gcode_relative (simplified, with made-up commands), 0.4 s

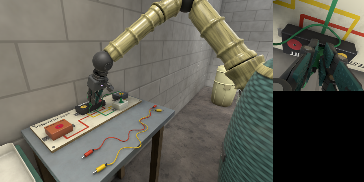R 793 -98 918, 43 -11 -90, 22 98 -1, 13. Camera 315 400 1221, 39 -85 -36, -91 -42 2

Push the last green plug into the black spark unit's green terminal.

G91 G1 X-0.5 Y-0.1 Z-2.4 A0.3 B1.6 C0.2 S2.6
